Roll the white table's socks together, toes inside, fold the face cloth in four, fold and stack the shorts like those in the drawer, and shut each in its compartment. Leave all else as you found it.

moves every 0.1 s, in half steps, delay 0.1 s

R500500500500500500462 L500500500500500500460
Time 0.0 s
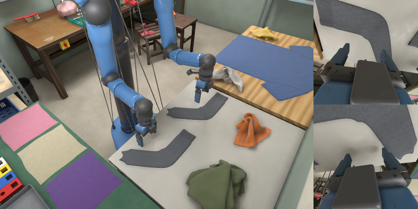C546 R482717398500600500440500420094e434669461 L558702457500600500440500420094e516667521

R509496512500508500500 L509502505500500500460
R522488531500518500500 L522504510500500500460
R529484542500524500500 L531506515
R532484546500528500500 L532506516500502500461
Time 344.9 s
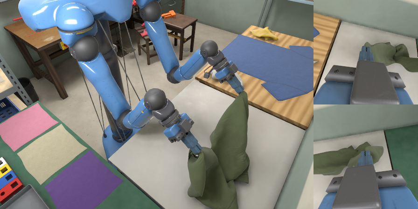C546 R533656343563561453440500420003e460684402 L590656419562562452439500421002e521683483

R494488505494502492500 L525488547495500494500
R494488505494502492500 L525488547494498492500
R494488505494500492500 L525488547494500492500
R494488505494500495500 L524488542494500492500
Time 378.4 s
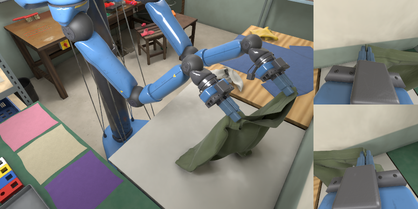C546 R562623351558534426421500438007e474658415 L614623379544534417412500453006e538645474

R498460501e498462501 L498460501e500460500
R498460501e500460500 L498460501e500460500
R498458501e500460500 L498458501e502458499
R498458501e500460500 L498458501e502458499
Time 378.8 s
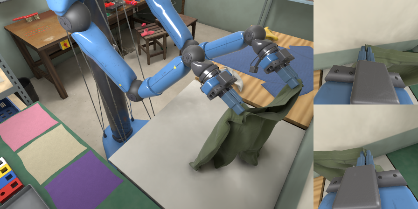C546 R563614351558534426421500438007e474649415 L615614379544534417412500453006e538635474

R498458501e500460500 L500458503e502458499
R498460501e500460500 L500460503e500458500
R498458501e500460500 L498458501e502458499
R498458501e500460500 L498458501e502458499
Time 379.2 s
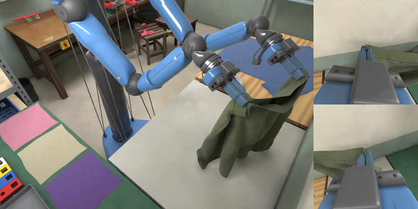C546 R562605351558534426421500438007e474640415 L615605379544534417412500453006e538626474

R498458501e500460500 L498460501e502458499
R500460500e500460500 L498460501e502458499
R500464500e498462501 L498464501e500460500
R497472500e494466502 L498472501e498464501
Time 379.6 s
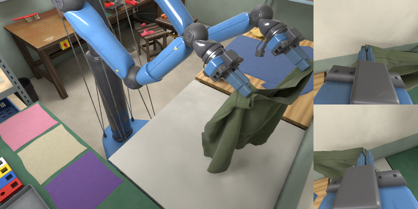C546 R563596351558534426421500438007e474631415 L615596379544534417412500453006e538617474

R497484500e494480502 L498484501e498478501
R498494501
hold
hold
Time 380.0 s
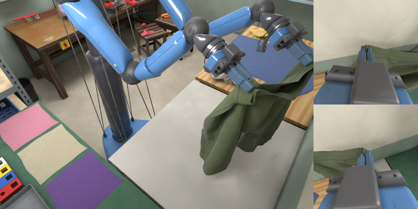C546 R562592351558534426421500438007e473626415 L614592379544534417412500453006e537613474

hold
hold
hold
hold
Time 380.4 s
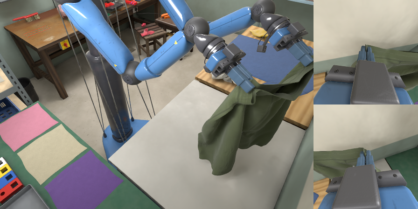C546 R563592351558534426421500438007e473626415 L615592379544534417412500453006e538613474

hold
hold
hold
hold
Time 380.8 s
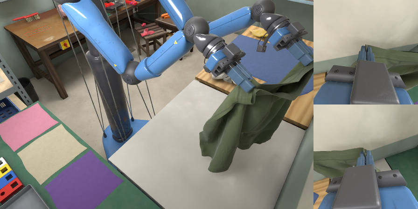C546 R562592351558534426421500438007e473626415 L615592379544534417412500453006e538613474

hold
hold
hold
hold
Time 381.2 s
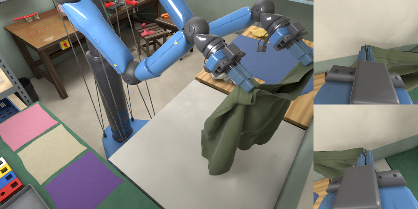C546 R563592351558534426421500438007e473626415 L615592379544534417412500453006e538613474

hold
hold
hold
hold
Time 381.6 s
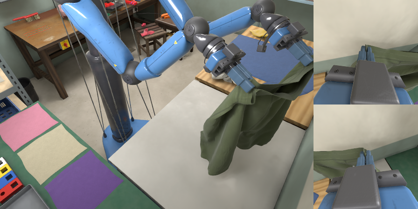C546 R563592351558534426421500438007e473626415 L615592379544534417412500453006e538613474

hold
hold
hold
hold
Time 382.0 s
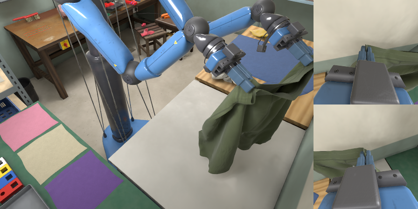C546 R562592351558534426421500438007e473626415 L615592379544534417412500453006e538613474

hold
hold
hold
hold
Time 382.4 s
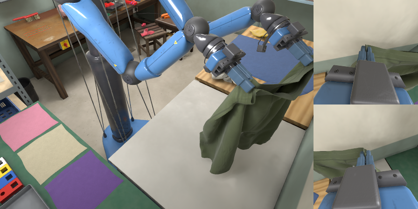C546 R563592351558534426421500438007e473626415 L615592379544534417412500453006e538613474

hold
hold
hold
hold
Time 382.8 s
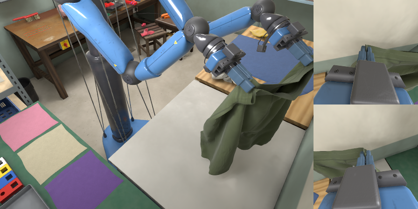C546 R562592351558534426421500438007e473626415 L615592379544534417412500453006e538613474

hold
hold
hold
hold
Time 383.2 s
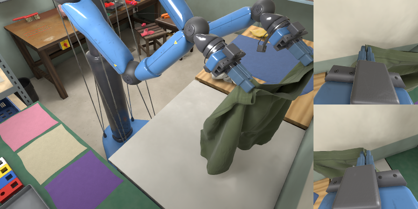C546 R563592351558534426421500438007e473626415 L615592379544534417412500453006e538613474

hold
hold
hold
hold
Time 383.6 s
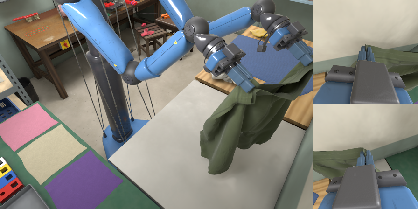C546 R563592351558534426421500438007e473626415 L615592379544534417412500453006e538613474

hold
hold
hold
hold
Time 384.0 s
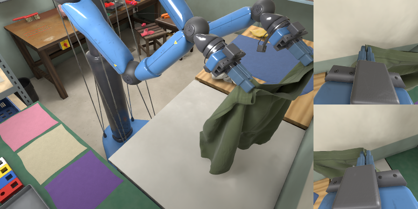C546 R563592351558534426421500438007e473626415 L615592379544534417412500453006e538613474

hold
hold
hold
hold
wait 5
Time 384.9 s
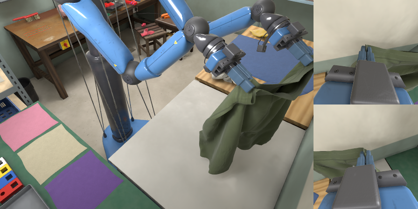C546 R563592351558534426421500438007e473626415 L615592379544534417412500453006e538613474

hold
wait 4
R513496478502504499500 L519496479502502499500
R530492453502506499500 L537492455
R537492443500506500500 L543490448
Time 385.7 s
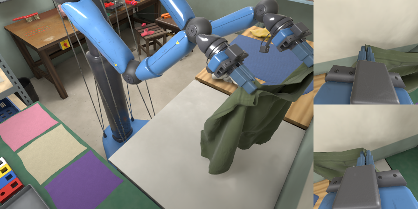C546 R565592348557534425420500440007e474625414 L617592376544534417411500454006e539611473

R534498445500504500500 L542498449501500502500
R524516462502504499500 L528518464
R510536480503504500500 L510536480503500500500
R503544490502504503500 L502544489504500502500
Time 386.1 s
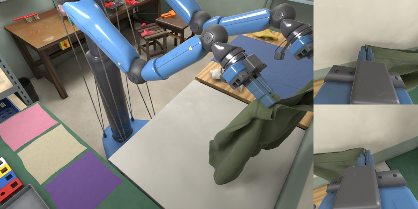C546 R572594337554535424418501443007e479619409 L625595366543536417411500454006e544600467

R501546494502504503500 L501544494504500502500
R496548508504504502500 L496548508504500502500
R488550521504502502500 L488550521504500502500
R484548529504500502500 L485550531504500502500
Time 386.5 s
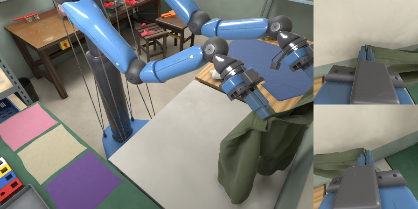C546 R571605338551538423417501445007e478621410 L625605366543539418411500454006e544600467

R482546533504500502500 L482548533504500502500
R478546541504500502500 L477544539504500502500
R475546546504500502500 L475544546504500502500
R473546547502500503500 L474546549504500502500
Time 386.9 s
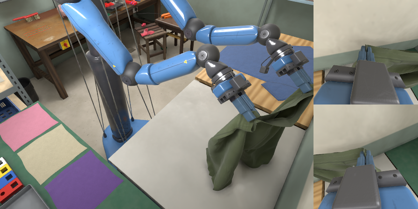C546 R567617345551542424417501445007e471627414 L621616374542542420411500453006e539610472

R474546549502500503500 L476546548504500502500
R476546548504500502500 L476546548504500502500
R476546548505500504500 L475546546504500502500
R475546546 L475546546504500502500
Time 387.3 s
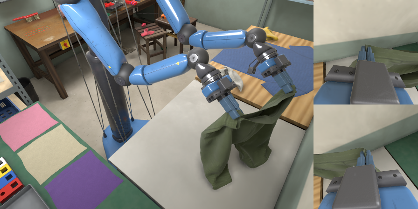C546 R562627356550545426417500444007e463632420 L615627385542545421412500453006e533620480

R475546546504500502500 L476546548504500502500
R473548547504500502500 L474548549504500502500
R474552549504498502500 L473550550504502502500
R475552551504496502500 L473552550504502502500
